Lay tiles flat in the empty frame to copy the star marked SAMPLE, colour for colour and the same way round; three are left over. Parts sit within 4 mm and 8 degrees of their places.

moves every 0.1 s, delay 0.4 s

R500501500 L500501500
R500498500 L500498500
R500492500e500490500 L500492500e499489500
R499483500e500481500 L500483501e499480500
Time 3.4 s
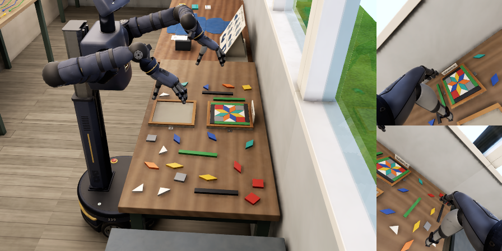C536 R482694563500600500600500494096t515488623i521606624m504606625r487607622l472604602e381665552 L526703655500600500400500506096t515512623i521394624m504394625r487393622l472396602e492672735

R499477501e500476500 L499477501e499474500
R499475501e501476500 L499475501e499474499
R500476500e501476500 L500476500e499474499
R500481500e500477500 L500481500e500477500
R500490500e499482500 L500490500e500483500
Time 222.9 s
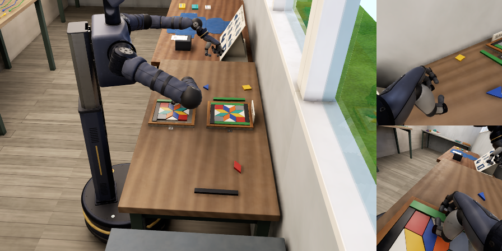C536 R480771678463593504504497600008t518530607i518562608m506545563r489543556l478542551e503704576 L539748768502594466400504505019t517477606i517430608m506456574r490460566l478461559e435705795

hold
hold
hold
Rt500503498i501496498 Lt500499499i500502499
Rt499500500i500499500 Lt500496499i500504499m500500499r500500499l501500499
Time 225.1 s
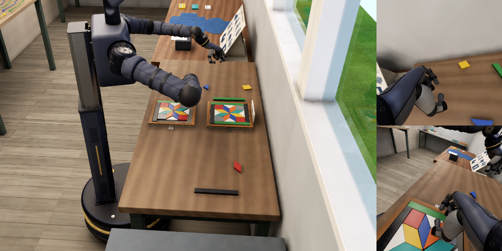C536 R488763671464593506510497599013t518527607i518566608m506544570r490540562l478540556e499697566 L545751743517594471410503457014t518473607i517432608m506456574r490460566l478461560e446716785

R544489464500509500500r500500502l501500501 L514523441500466500500e545506419
R544490464500509500500 L513524443500468501500e536501416
R544491464500509500500 L511522450501472501500e526496420
R544492464500509500500l500499500 L508519461501478500500e519489435
R544493464499509500500 L505513474500484500500e514484456
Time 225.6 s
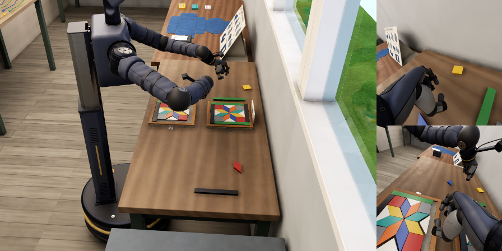C536 R511755652466593513527497596012t517528607i518566608m506543574r490540565l478540559e489692553 L553759713532594486453503412014t518473607i517432608m506456574r490460566l478461560e470727750

R541494467499509500500 L504508485500490500500e509484474
R536496471500508500500 L502505493500495500500e506489487
R528498477500507500500 L501503497e504493496
R519500484
R512500491499502500500
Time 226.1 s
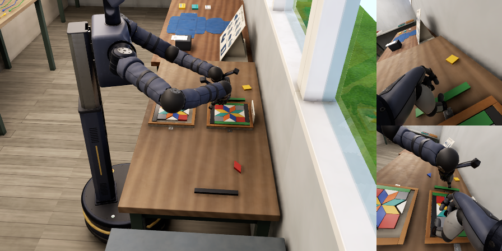C536 R535750633468593518543497590012t517528607i518566608m506543574r490540566l478539559e486690549 L558768693534594501492504400014t518473607i517432608m506456574r490460566l478461560e480722720

R506501496
R503500499500501499500
hold
hold
hold
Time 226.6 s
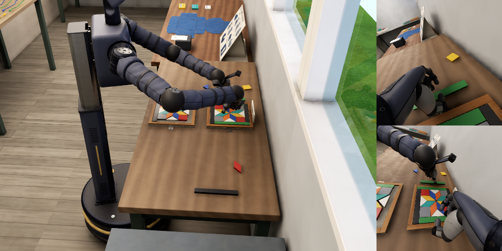C536 R546749624469593521550497586012t517528607i518566608m506543574r490540566l478539559e487690550 L559769691534594502495504400014t518473607i517432608m506456574r490460566l478461560e481721718

L499507501
L498513501e500500501
L498515501e501499501
L500513500e501498500
L500511500e501497500
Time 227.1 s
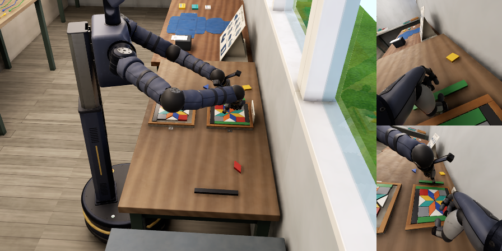C536 R547748624470593521551497586012t517528607i518566608m506543574r490540566l478539559e486690550 L558769692534594502495504400014t518473607i517432608m506456574r490460566l478461560e481721718

R500501500 L500507499e502496500
L500505499t499501500e502495501
Lt499502500e503495501
hold
hold
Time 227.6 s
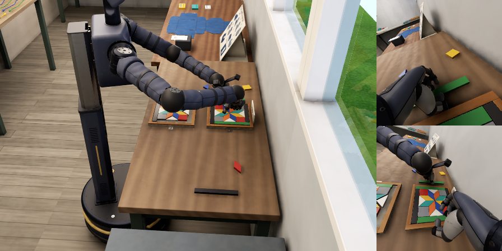C536 R547748624470593521551497586012t517528607i518566608m506543574r490540566l478539559e486690550 L558775692534594502495504400013t518472606i517432608m506456574r490460566l478461560e481720718

Lt499503501
hold
Lt499498501i500504500
Lt500497500i500505500
Lt500497500i500505500
Lt500503500i501505500
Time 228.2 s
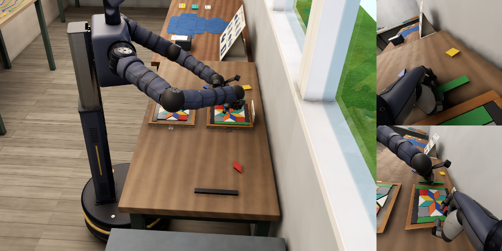C536 R547748624470593521551497586012t517528607i518566608m506543574r490540566l478539559e486690550 L558776692534594501495503400013t518473606i517432608m506456574r490460566l478461560e481720718

Li501505500
Lt500501500i500502499
Lt500497499i500502498m500500498r500500498l501500498
Lm500500497r500500497
L500500499t500495498i500504498m500500497l501500497
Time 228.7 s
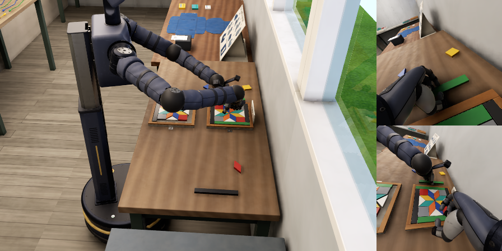C536 R547748624470593521551497586012t517528607i518566608m506543574r490540566l478539559e486690550 L558776692534594502495503400009t517471606i518439608m506457574r490460566l478461560e481720718

L500493500i501505498m500500497r500500497e504492505
L500486500t500495498i501507498m500500497r500500497l500500498e507486508
L498482497500504500500i501507497m500500497r500500497l500500498e506488513
L496482491500509500500t500494497i501508497m500500497r500500497l500500498e504492514
L493487483500516500500e502495516
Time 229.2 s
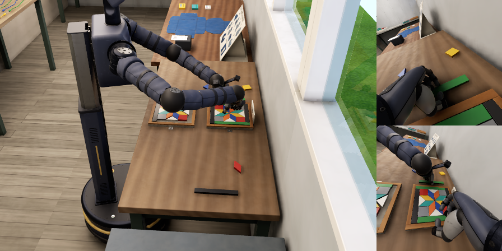C536 R547748624470593521551497586012t517528607i518566608m506543574r490540566l478539559e486690550 L558775692534594502495504400007t518469606i518438608m506456571r490460563l479461557e482719719

L489492476500523500500t501494497m500500497r500499497l501499498e501497518
L485497471500528500500e499499521
L484498469500531500500m500500497r500499498l500499498e498500520
L483499469500532500500e497501520
L482499469500533500500m500499498r499499498l500499498e497500520
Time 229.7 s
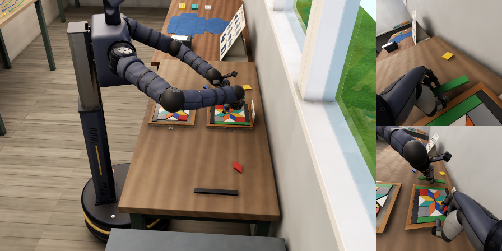C536 R547748624470593521551497586012t517528607i518566608m506543574r490540566l478539559e486690550 L555767684534594494473504404007t517470607i518438609m506456567r490460559l479460554e483715726

L481499471500533501500e498497519
L481499472499532501500e498494519
L479500474499532500500r500498499l500499500e499493518
L478500474499533500500e499492518
L478500476500533500500e500491516
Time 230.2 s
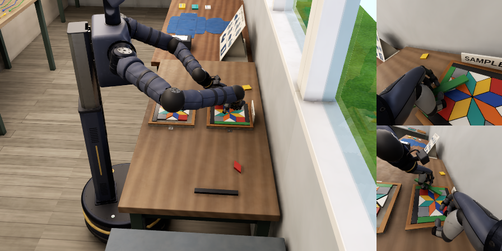C536 R547748624470593521551497586012t517528607i518566608m506543574r490540566l478539559e486690550 L545766667525594477424504435008t518470607i518439609m506456563r490459556l479459551e481716736

L478500477500532500500e500490514
L476501478499532500500e501489512
L475501479499533500500e502486510
L474501480500533500500e504484507
L473502481500533501500e506481503
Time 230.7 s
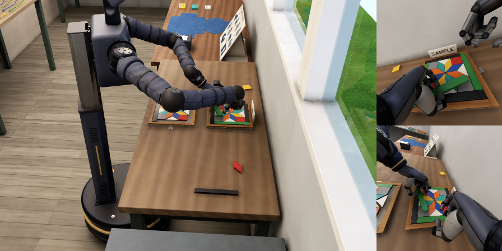C536 R547748624470593521551497586012t517528607i518566608m506543574r490540566l478539559e486690550 L533766653507594467401504490008t518470607i518439609m506455563r490457556l478458551e481713744

L472502482500532501500e508478499
L472502482499532501500e511470494
L470503483499533501500e512468489
L469503485500533500500e512467484
L470503487500531500500e510475481
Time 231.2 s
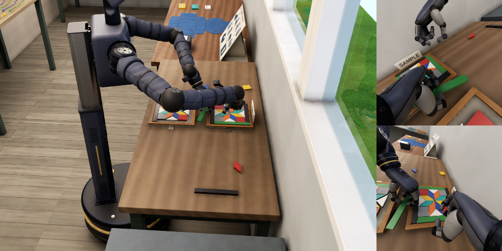C536 R547748624470593521551497586012t517528607i518566608m506543574r490540566l478539559e486690550 L518766643487594469412503548008t518470607i518439609m506455563r490457556l478458551e483705746

L470503488500530500500e505493485
L468503489500530500500t499493496
L465504490500532501500
L467504491499530501500
L470504493499526500500
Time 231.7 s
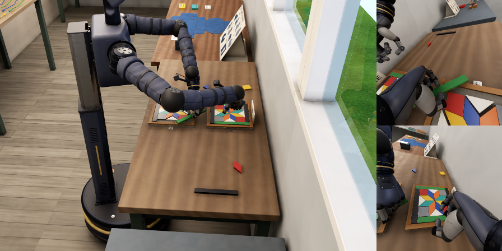C536 R547748624470593521551497586012t517528607i518566608m506543574r490540566l478539559e486690550 L501768636472594481453503588008t518470607i518439609m506455563r490457556l478458551e488694739

L477503495500519500500
L485503497500512500500
L492502499500507500500
L496501500500504500500
L499501500
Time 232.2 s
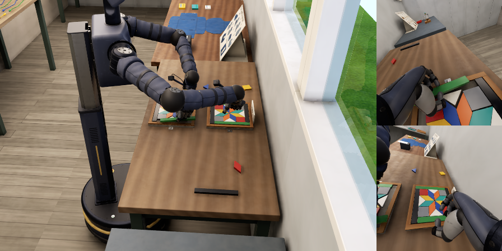C536 R547748624470593521551497586012t517528607i518566608m506543574r490540566l478539559e486690550 L484769632466594496500504600008t517469607i518438609m506455563r490457556l478458551e486706732

hold
hold
hold
hold
L500501501499499502500
L500502501499499504500
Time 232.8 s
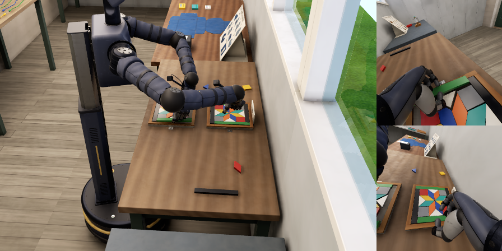C536 R547748624470593521551497586012t517528607i518566608m506543574r490540566l478539559e486690550 L482769632466594499507504600008t517469607i518438609m506455563r490457556l478458551e486707731

L501503501499499504500
hold
L500503500e501497500
L500504500e501496501
Le501498500
hold
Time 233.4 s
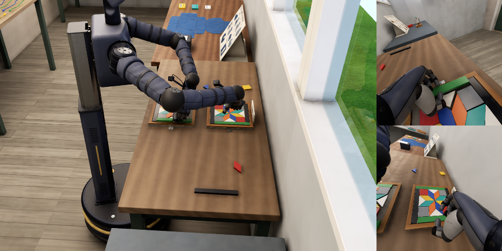C536 R547748624470593521551497586012t517528607i518566608m506543574r490540566l478539559e486690550 L482770632461592497505505600008t517469607i518438609m506455563r490457556l478458551e485710731

L499501502
L498501504
L498501505
L499501504
hold
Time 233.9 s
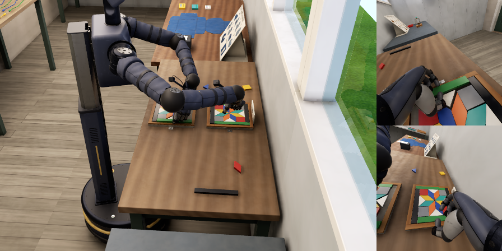C536 R547748624470593521551497586012t517528607i518566608m506543574r490540566l478539559e486690550 L482771632461592497505505600008t517469607i518438609m506455563r490457556l478458551e485710731

hold
L499502500
L499503500
L500503500
hold
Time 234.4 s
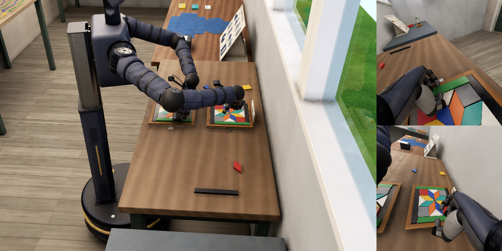C536 R547748624470593521551497586012t517528607i518566608m506543574r490540566l478539559e486690550 L482771634461592497505505600008t517469607i518438609m506455563r490457556l478458551e485710733

L500502500
hold
hold
Lt500495498i501506497
Lt500499499i500502499
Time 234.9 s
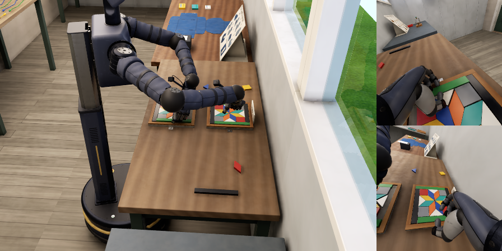C536 R547748624470593521551497586012t517528607i518566608m506543574r490540566l478539559e486690550 L481772634461592497505505600008t517469607i518438609m506455563r490457556l478458551e485710733

Lt500501500i500499500
Lt500503500i500498500
Lt500505502i500496500
Lt500504501
hold
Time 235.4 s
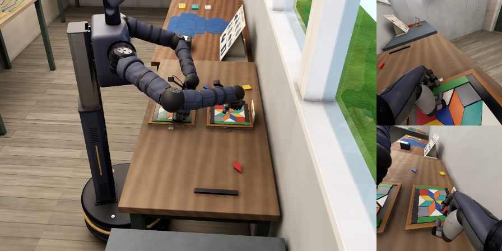C536 R547748624470593521551497586012t517528607i518566608m506543574r490540566l478539559e486690550 L481772634461592497505505600008t518469606i518438609m506455563r490457556l478458551e485710733

Lt499502500
R500501500 L500500501t499502500
L500494500
L500488501m500500501
L501486508499499500500t500498500i499500499m500501505r500501502l500500503e503486511
L502487518500498500500i500500499m500502507r500502506l501502505
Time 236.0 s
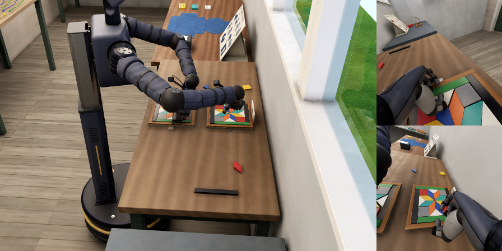C536 R547748624470593521551497586012t517528607i518566608m506543574r490540566l478539559e486690550 L481772634461592497505505600013t518473606i518434609m506455563r490457556l478458551e485710733

L504487533500496501500m500501507r500502504l501504504
L505487546500495501500m500500506r500502506l501502504
L506488557500494500500r500501505l500500502e484484555
L506488563500493500500m500500503l500500502e477483559
L506489565500493501500l500500502e471485558
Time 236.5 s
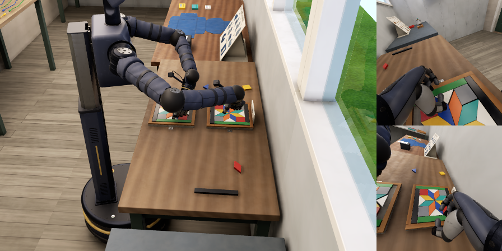C536 R547748623470593521551497586012t517528607i518566608m506543574r490540566l478539559e486690549 L482765639462592496503505600012t517472607i517434608m506457569r490458560l479459555e485705742

L506490564500493501500m500500501r500500501e466487554
L507490564500493500500r500500501e463487549
L507491564500493500500e460489544
L507492564500493501500e459488539
L507492565500493501500
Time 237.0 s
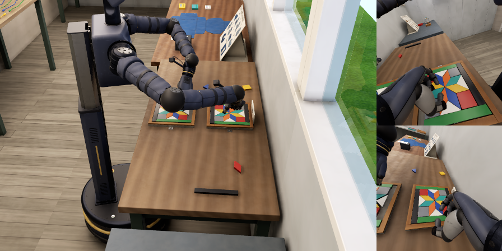C536 R547748624470593521551497586012t517528607i518566608m506543574r490540566l478539559e486690550 L485758670462592491491506599011t517472607i518434608m506457574r490460565l479461558e471698772

L507493565501493501500
L506494564501493501500
L507495564500493500500e464490519
L507495564500493500500e468489515
L507496564501493501500e471490512
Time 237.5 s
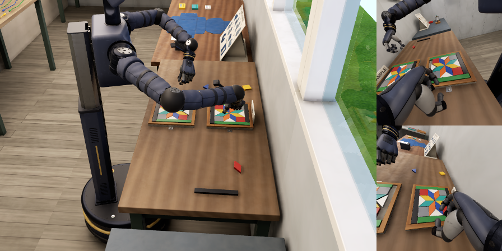C536 R547748624470593521551497586012t517528607i518566608m506543574r490540566l478539559e486690549 L489753704464592485477506597011t517472607i518434608m506457574r490460566l479461559e449693792

L506496563501493501500
L506497556500494500500
L505498547500495500500
L504500534501497500500
L503501522501498500500
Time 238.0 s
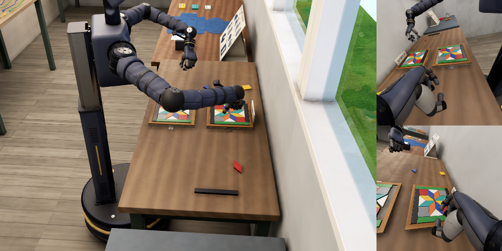C536 R547748624470593521551497586012t517528607i518566608m506543574r490540566l478539559e486690549 L493750738466592481464506593011t517472607i518434608m506457574r490460566l479461559e432689800

L501501511
L500501505
hold
L500501501500499500500
L500501500
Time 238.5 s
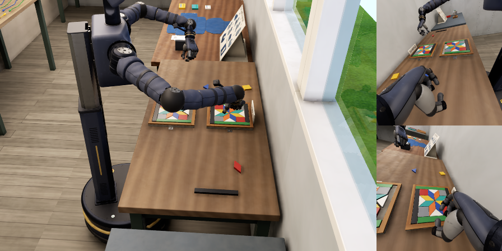C536 R547748624470593521551497586012t517528607i518566608m506543574r490540566l478539559e486690549 L495749758467592478457506590012t517472607i518434608m506457574r490460566l479461559e428689801

hold
hold
Re498503499
Re498511500
Re496517500
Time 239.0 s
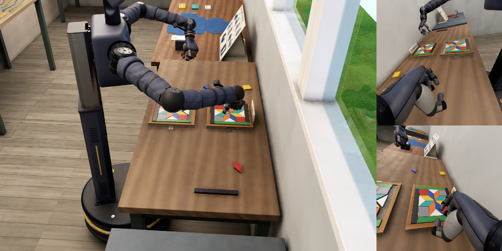C536 R547748624470593521551497586012t517528607i518566608m506543574r490540566l478539559e486690550 L495748758468592478457506590012t517472607i518434608m506457574r490460566l479461559e427689801

Re497517501
Re496517501
Re496518502
Re497518503
Re497518504
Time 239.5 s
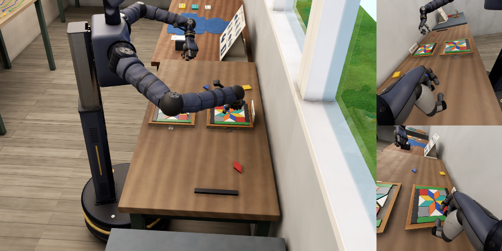C536 R547748624470593521551497586012t517528607i518566608m506543574r490540566l478539559e485697550 L495748758468592478457506590012t517472607i518434608m506457574r490460566l479461559e427689801

Re497520506
Re497521507
Re498521508
Re498522510
Re498522512
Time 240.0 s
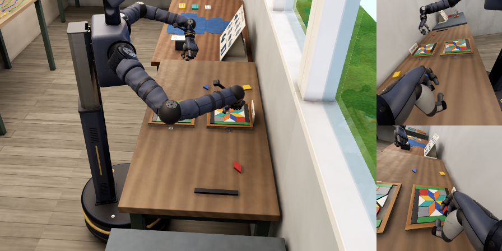C536 R547748624470593521551497586012t517528607i518566608m506543574r490540566l478539559e483707552 L495748758468592478457506590012t517472607i518434608m506457574r490460566l479461559e427689801

Re499522514
Re499523516
Re500522517
hold
hold
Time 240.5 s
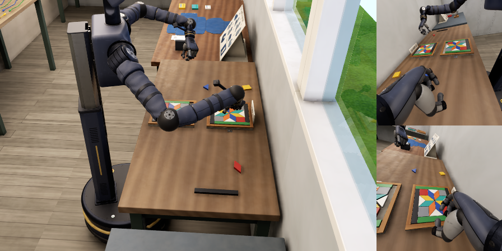C536 R547748624470593521551497586012t517528607i518566608m506543574r490540566l478539559e481720557 L495748758468592478457506590012t517472607i518434608m506457574r490460566l479461559e427689801

hold
R498501491500506500500t500499499i499502500
R497501481500513500500
R495502470500520500500t500499500
R493503463500525500500e463494469
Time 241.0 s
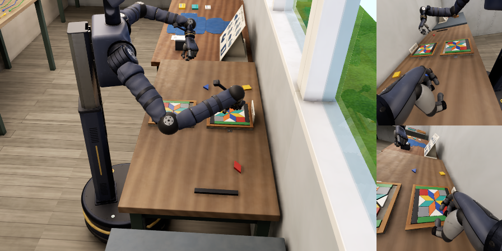C536 R547748624470593521551497586012t517528607i518566608m506543574r490540566l478539559e481726562 L495748758468592478457506590012t517472607i518434608m506457574r490460566l479461559e427689801

R492503458500529500500
R491504456500531500500
R491504454499531500500
R491505455499531500500e457481476
R492506455500532500500e459492486
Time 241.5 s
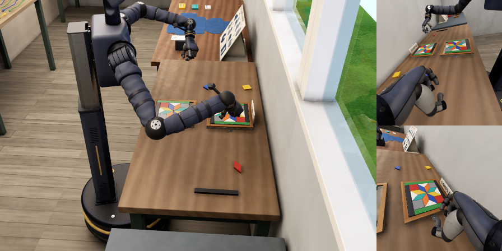C536 R544749608480593531580497561013t517527606i517568608m506543574r490540566l478539559e464723548 L495748758468592478457506590012t517472607i518434608m506457574r490460566l479461559e427689801

R491508456500532500500e461503494
R491509455499532500500e465511501
R491510455499532501500
R492510454499532501500
R492511455499532501500
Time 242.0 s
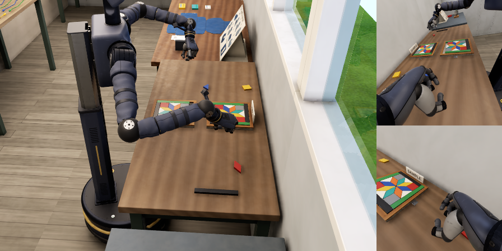C536 R541751584501593536600497507013t517527607i517568608m506543574r490540566l478539559e441718537 L495748758468592478457506590012t517472607i518434608m506457574r490460566l479461559e427689801

R491513455499533501500
R491514455500533501500
R492514455500533501500
R492515456499532501500
R492516457499532501500
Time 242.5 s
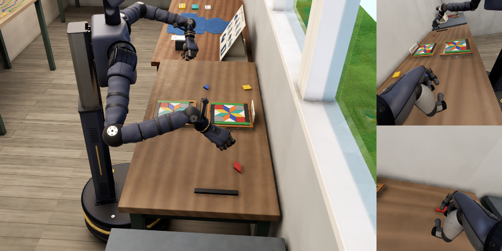C536 R537755560520593529587497450013t517527607i517568608m506543574r490540566l478539559e428727542 L495748758468592478457506590012t517472607i518434608m506457574r490460566l479461559e427689801

R492517457499533501500e508513511
R493517457500533501500e513511510
R493518457500532501500e518510509
R494518462500529501500e519509508
R495515469500525501500
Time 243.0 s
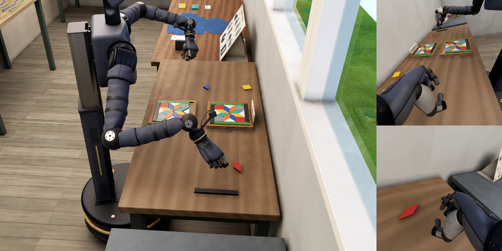C536 R533761536533593513544496410013t517527607i517568608m506543574r490540566l478539559e427736549 L495748758468592478457506590012t517472607i518434608m506457574r490460566l479461559e427689801

R496511479500518501500
R497508486500511501500
R499505492500506501500
R500504497500503501500
R500502499
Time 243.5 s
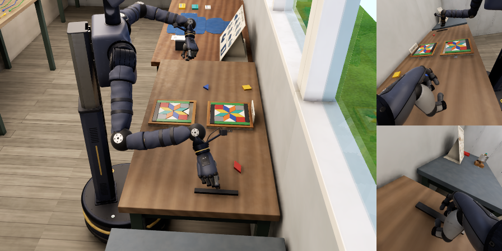C536 R531768517535594496498497400013t517527607i517568608m506543574r490540566l478539559e435740554 L495748758468592478457506590012t517472607i518434608m506457574r490460566l479461559e427689801

hold
hold
hold
hold
Re504506507
Re510519524
